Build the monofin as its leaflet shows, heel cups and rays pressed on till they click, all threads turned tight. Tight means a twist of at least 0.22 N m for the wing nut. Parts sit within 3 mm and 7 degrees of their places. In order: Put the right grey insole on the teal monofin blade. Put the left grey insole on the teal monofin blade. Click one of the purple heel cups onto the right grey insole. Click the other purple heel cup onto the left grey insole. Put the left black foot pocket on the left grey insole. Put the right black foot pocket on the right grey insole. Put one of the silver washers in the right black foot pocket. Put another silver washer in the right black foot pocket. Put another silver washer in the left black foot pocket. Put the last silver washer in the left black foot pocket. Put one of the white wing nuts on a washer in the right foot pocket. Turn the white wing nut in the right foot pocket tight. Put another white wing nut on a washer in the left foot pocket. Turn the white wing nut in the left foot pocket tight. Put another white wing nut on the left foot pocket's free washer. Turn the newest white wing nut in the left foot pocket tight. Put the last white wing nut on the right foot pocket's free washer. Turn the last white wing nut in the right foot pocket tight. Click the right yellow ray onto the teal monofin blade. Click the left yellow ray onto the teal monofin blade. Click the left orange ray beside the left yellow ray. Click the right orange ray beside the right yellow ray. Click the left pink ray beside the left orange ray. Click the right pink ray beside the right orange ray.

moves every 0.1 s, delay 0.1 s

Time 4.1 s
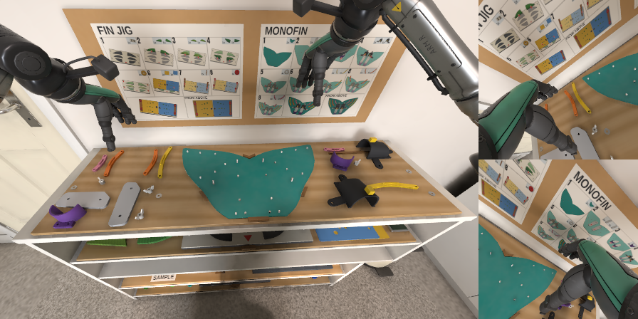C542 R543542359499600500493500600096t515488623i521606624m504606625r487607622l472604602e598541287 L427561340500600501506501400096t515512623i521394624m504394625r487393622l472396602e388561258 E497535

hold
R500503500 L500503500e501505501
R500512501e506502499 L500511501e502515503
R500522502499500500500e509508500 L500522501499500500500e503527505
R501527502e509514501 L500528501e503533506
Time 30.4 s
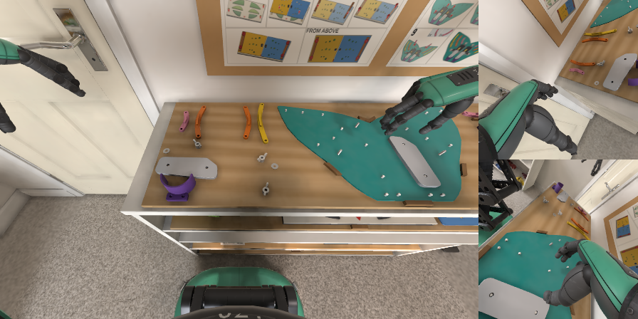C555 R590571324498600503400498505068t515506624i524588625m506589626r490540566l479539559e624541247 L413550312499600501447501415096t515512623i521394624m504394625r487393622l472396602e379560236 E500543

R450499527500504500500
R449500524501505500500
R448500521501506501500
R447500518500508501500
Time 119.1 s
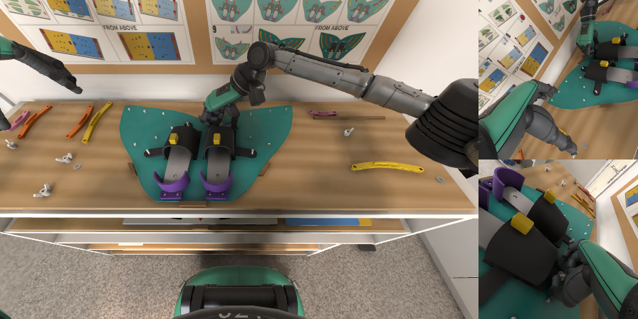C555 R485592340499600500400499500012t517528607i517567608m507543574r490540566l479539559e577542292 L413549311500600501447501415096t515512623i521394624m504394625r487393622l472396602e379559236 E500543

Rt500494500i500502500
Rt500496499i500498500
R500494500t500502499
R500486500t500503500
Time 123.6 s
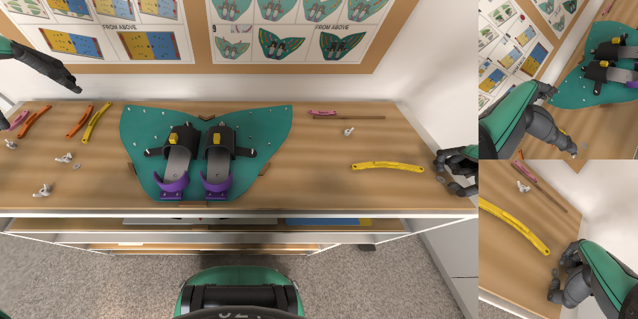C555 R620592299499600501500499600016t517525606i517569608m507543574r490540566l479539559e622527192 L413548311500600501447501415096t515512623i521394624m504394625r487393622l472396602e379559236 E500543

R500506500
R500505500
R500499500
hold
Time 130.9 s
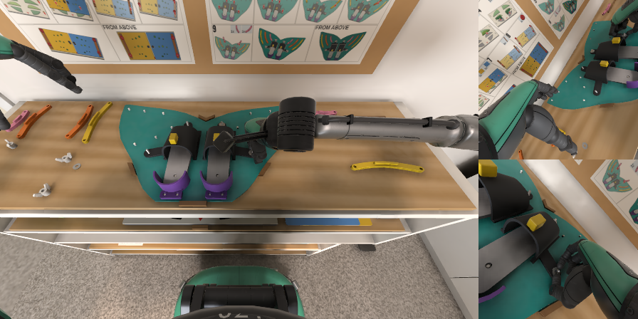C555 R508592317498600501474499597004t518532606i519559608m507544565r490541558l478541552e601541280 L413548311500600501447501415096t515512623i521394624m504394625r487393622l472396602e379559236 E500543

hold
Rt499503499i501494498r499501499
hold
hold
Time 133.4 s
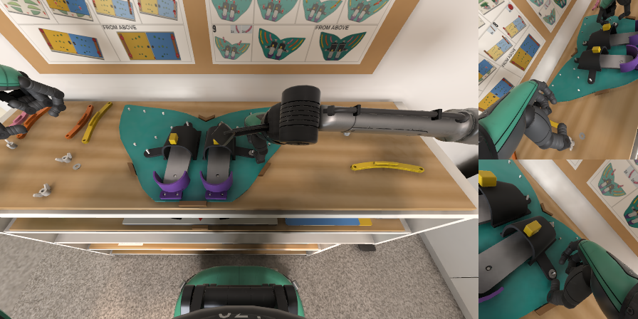C555 R508584317498600501474499597016t517525607i517569608m507543572r490541562l478540556e601538280 L405560309500600501440501420020t517479607i517430608m506457574r490460566l479461560e382567229 E500543

R504452500m500500502r500500502l500500502e502477500 L491514497500503501500t500492497i501508496m500500498r500500498l500499498
R507447499499499500500r500500502e504474498 L492515497500504500500t500501500i500502500m500499500r501500500l500499500
R510445499499498500500 L492515497500504500500t500500501r500500501
R515448498499497500500r500499501l501500501 L493515497499503500500t500498500i500503500m500500501r500500501l501500500
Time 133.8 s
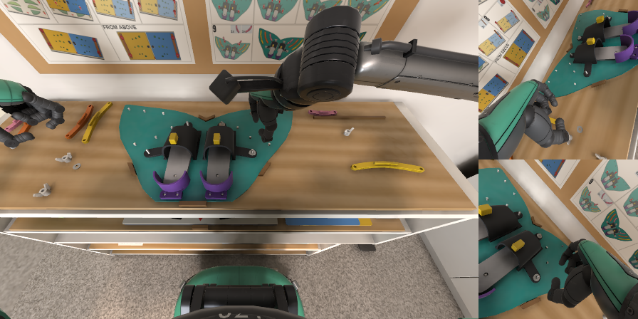C555 R511564316498600500473499596014t517526607i517568608m507543574r490541564l478540558e603528279 L402566308500600501436501423016t517476606i517433607m506456573r490460566l478461559e384571227 E500543

R523451498500496500500m500500501r500499501 L493514498499503500500t501488496i502512495m500500498r500500497l501500498
R532460496500495500500l501499501 L494515498500503500500t501499500i500499500m500500501r500500501l500501500
R542473495500495500500r500499501 L495516498500503501500m500500501r500500501
R549486494499495500500 L495516498500503501500
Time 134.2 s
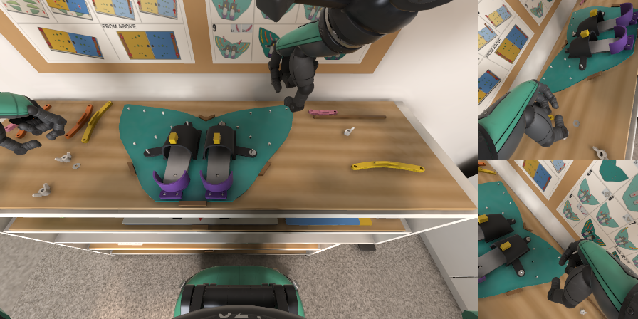C555 R523547315498600501467499594014t517526607i517568608m507543574r490540565l479540559e612524269 L399573307500600500433500426011t517472605i518435606m506456574r490460566l479461559e386573224 E500543

R554495494499494500500e534504448 L495516498500503500500
R555499494500494499500e530502444 L496516498500503500500
R555500494500495499500 L497516498
R554501493500495500500 L498516499
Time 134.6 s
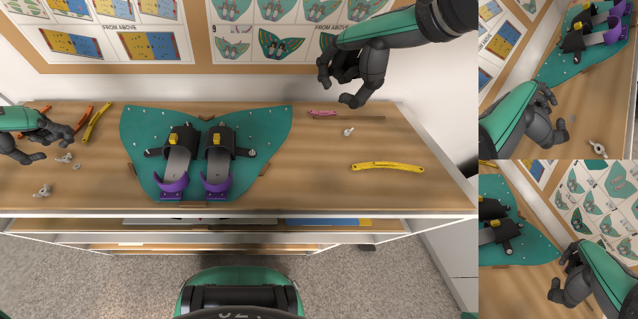C555 R545546313499600501459499591014t517526607i517568608m507543574r490540566l479539559e624526248 L397580306499600500430500429015t518474606i517432607m506457574r490460566l478461559e388576222 E500543

R554501494499494500500 L498515500
R554501494500494500500 L499513499
R555501494500495500500 L499511499
R553502493500495500500 L499507500
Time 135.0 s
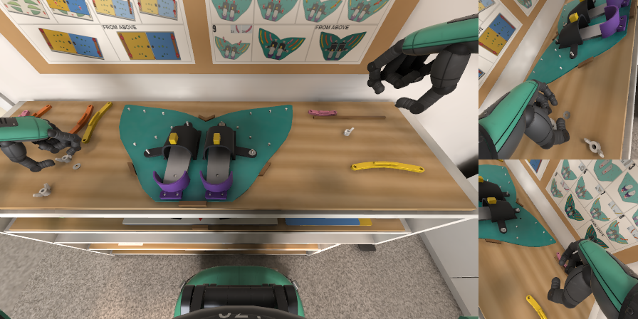C555 R567547311498600501452499588014t517526607i517568608m507543574r490540566l479539559e629527226 L397585306499600500430500429015t518474606i517432607m506457574r490460566l478461559e389578220 E500543

R550503494500495499500
R542507495499496499500
R530511497499497500500
R518511498
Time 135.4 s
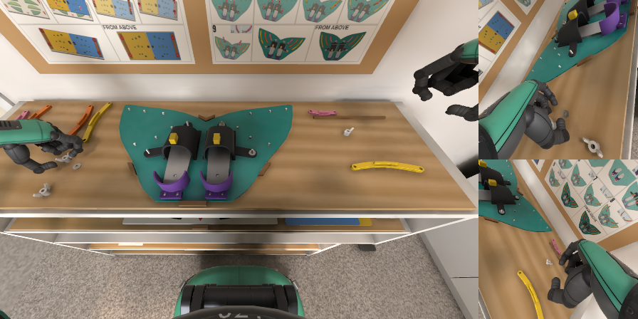C555 R584549309498600500448499585014t517526607i517568608m507543574r490540566l479539559e628527215 L397586306499600500430500429015t518474606i517432607m506457574r490460566l478461559e389578220 E500543

R508506499
hold
hold
L501507501
L501512502
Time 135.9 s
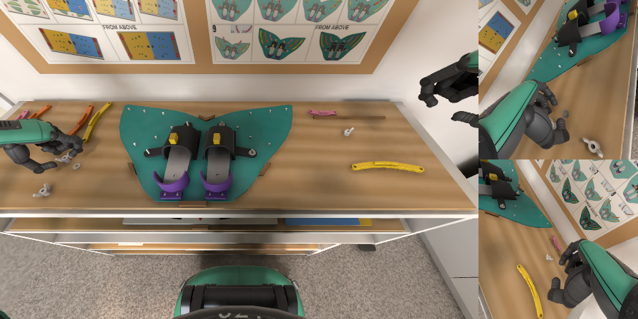C555 R586551309498600500447499585014t517526607i517568608m507543574r490540566l479539559e628527213 L397586306499600500430500429015t518474606i517432607m506457574r490460566l478461559e390579220 E500543

L501511502
L500504501
hold
hold
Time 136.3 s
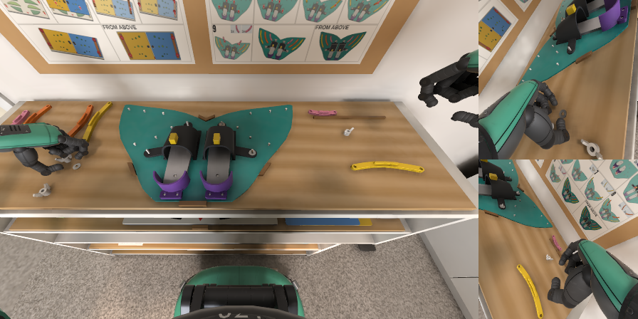C555 R586551309499600500447499585014t517526607i517568608m507543574r490540566l479539559e628527213 L397590307499600500430500429015t518474606i517432607m506457574r490460566l478461559e390579219 E500543

L500500499
L500502499
L500504499500501499500
L500506500
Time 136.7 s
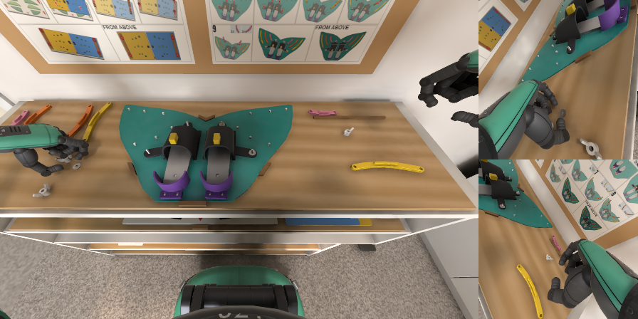C555 R586551309499600500447499585014t517526607i517568608m507543574r490540566l479539559e628527213 L397590307500600500430500429015t518474606i517432607m506457574r490460566l478461559e391580219 E500543

L500506500
L499506500
L499506499
L500506499
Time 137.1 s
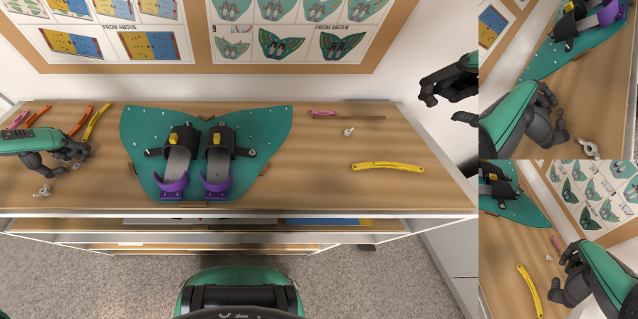C555 R586551309499600500447499585014t517526607i517568608m507543574r490540566l479539559e628527213 L397593307500600500429500429015t518474606i517432607m506457574r490460566l478461559e391580218 E500543

hold
L500501500
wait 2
Lt500499500i500501500
Lt500495500i500504501
hold
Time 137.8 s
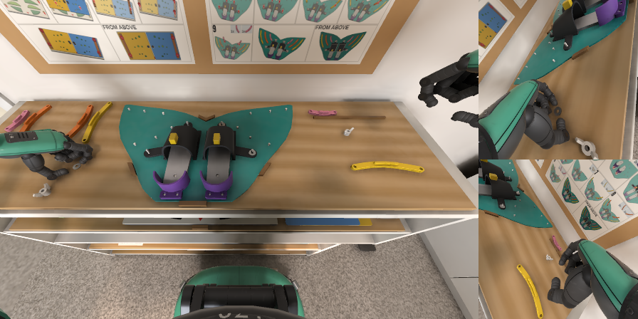C555 R586551309499600500447499585014t517526607i517568608m507543574r490540566l479539559e628527213 L397594306500600500429500429014t518474606i517432607m506457574r490460566l478461559e392581218 E500543

Li501505500
Lt500498500i501505500
Li501505500
L500500500t500498500i500505500
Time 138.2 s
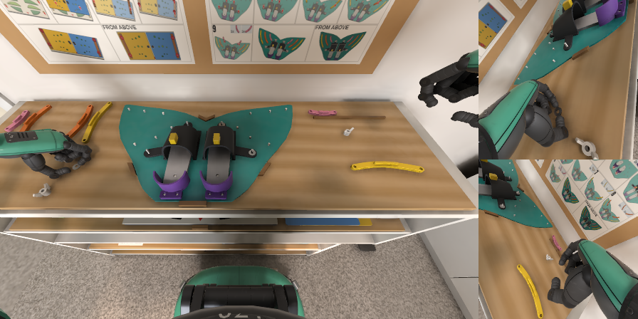C555 R586551309499600500447499585014t517526607i517568608m507543574r490540566l479539559e628527213 L397594307500600500429500429007t518469606i518438608m506457574r490460566l478461559e392581218 E500543

Lt500498500i500505500
Lt500497500i500505500
Lt500499499i500502499r500500499
Lt501497497i501504497m500500497r500500497l501499498
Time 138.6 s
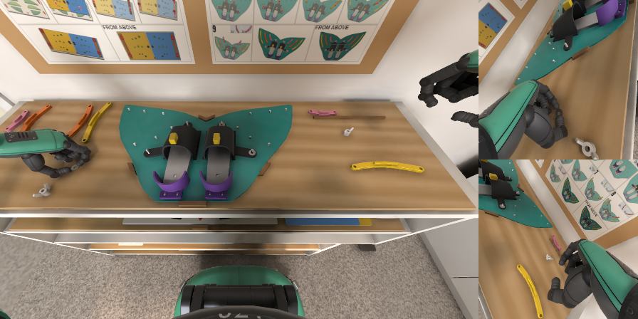C555 R586551309498600500447499585014t517526607i517568608m507543574r490540566l479539559e628527213 L397594307500600500429500429005t517468607i518440609m506457574r490460566l478461559e392581218 E500543

Ll501499497
L500501500t500495498i501506498m500500497r500500497
Li501506498m500500497r500500497l501500498
Lm500500497r500500497l500500498
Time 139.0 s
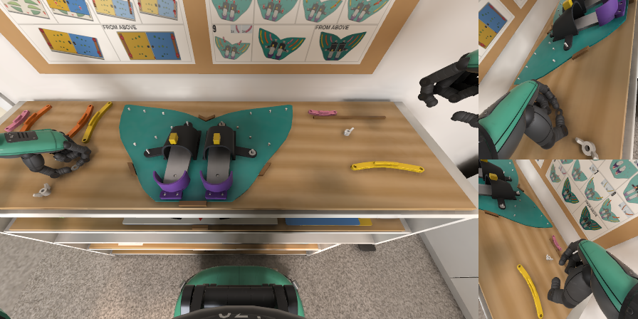C555 R586551309499600500447499585014t517526607i517568608m507543574r490540566l479539559e628527213 L397594307500600500429500429005t518468607i518440608m506457571r490460563l479460557e392581218 E500543

Lm500500497r500500497l500500498
L500497500
L500491500m500500497r500499498l500499498
L504481501
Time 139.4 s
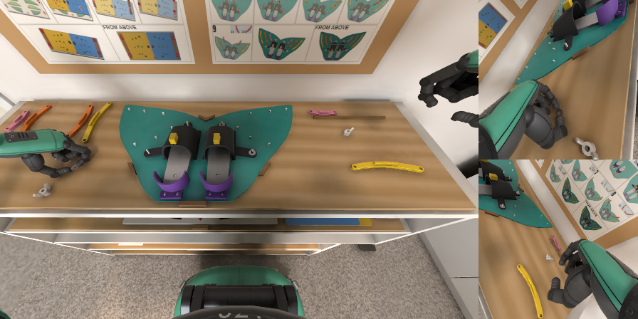C555 R586551309499600500447499585014t517526607i517568608m507543574r490540566l479539559e628527213 L397593307500600500429500429005t517468607i518440609m506457568r490460560l479460554e391580218 E500543

L509474502
L522474505m500499498r500499498l500499499
L535479508
L545487511
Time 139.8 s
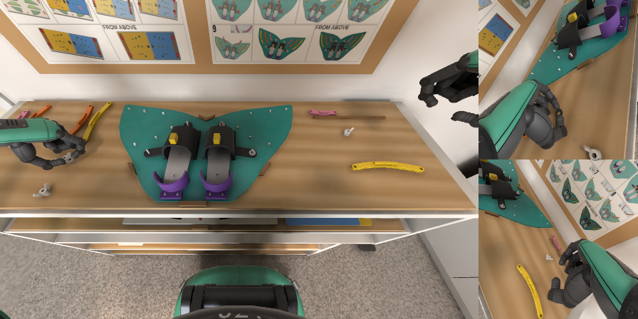C555 R586551309499600500447499585014t517526607i517568608m507543574r490540566l479539559e628527213 L403584308500600500429500429005t517468607i518440609m506456565r490459558l478459553e389578223 E500543

L548494511500499500500
L549498511
L549500511500500500500
L547502511
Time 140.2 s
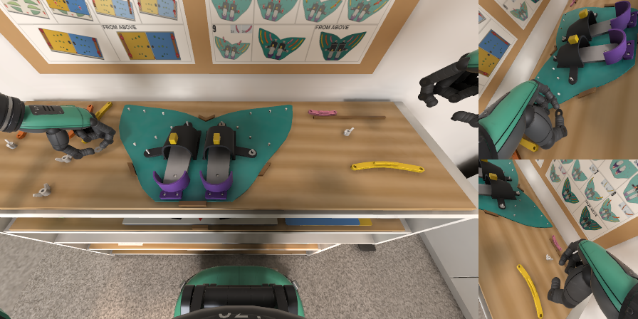C555 R586551309499600500447499585014t517526607i517568608m507543574r490540566l479539559e628527213 L422581313499600500430499429005t517468607i518440609m506456564r490458557l478459552e388576229 E500543

L544504510
L535507508
L524511506
L513509503
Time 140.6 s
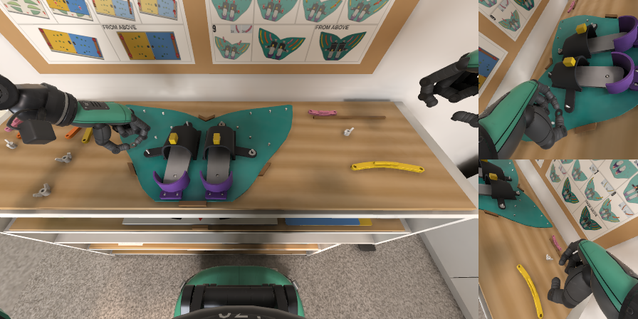C555 R586551309499600500447499585014t517526607i517568608m507543574r490540566l479539559e628527213 L438584316499600499430499429005t517468607i518440609m506456564r490458557l478459552e390577236 E500543

hold
L501501500
hold
hold
